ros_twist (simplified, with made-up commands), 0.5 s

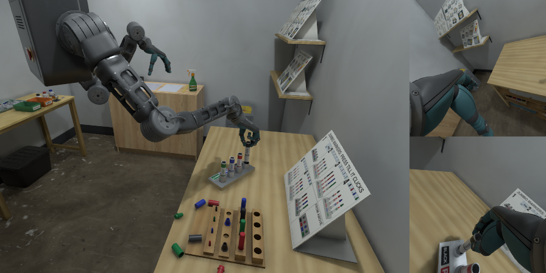R 604 -433 157, 1 -1 -100, 81 -58 2, 14, tips 15 32 124, 24 61 126, 6 60 125, -10 42 56. L 454 70 421, 0 0 -100, -100 0 0, 96, tips 15 12 123, 21 -106 124, 4 -106 125, -13 -107 122. Camera -189 -1026 669, 59 67 -44, 76 -65 2

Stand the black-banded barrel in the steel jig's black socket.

right_twist: {linear: {x: -0.001, y: -0.002, z: -0.012}, angular: {x: 0.04, y: -0.01, z: 0.00}}
right_gripper: {position: 0.000}
right_thumb: {thumb_x: 0.000, thumb_y: 0.000, thumb_z: 0.000}
right_index: {index_x: 0.000, index_y: 0.000, index_z: 0.000}
right_middle: {middle_x: 0.000, middle_y: 0.000, middle_z: 0.000}
right_ring: {ring_x: 0.000, ring_y: 0.000, ring_z: 0.000}
left_twist: {linear: {x: 0.000, y: 0.000, z: 0.000}, angular: {x: 0.00, y: 0.00, z: 0.00}}
left_gripper: {position: 0.096}
left_thumb: {thumb_x: 0.000, thumb_y: 0.000, thumb_z: 0.000}
left_index: {index_x: 0.000, index_y: 0.000, index_z: 0.000}
left_middle: {middle_x: 0.000, middle_y: 0.000, middle_z: 0.000}
left_ring: {ring_x: 0.000, ring_y: 0.000, ring_z: 0.000}
